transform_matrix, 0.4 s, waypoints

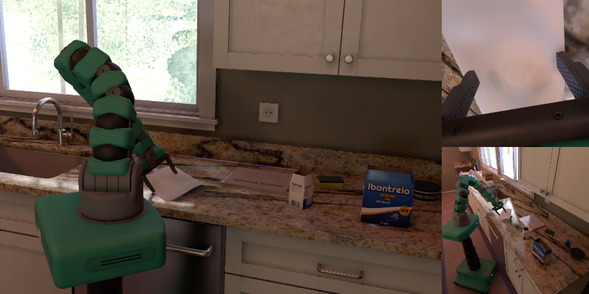R 320 405 42, 51 8 -85, -85 -8 -52, 96. Camera -260 -1191 619, 44 86 -26, 89 -45 3
matrix: 0.112 -0.851 0.514 0.320 -0.993 -0.084 0.078 0.405 -0.023 -0.519 -0.854 0.042; gripper: 0.096

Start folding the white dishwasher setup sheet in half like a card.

matrix: 0.117 -0.850 0.513 0.342 -0.993 -0.091 0.076 0.405 -0.018 -0.518 -0.855 0.042; gripper: 0.097
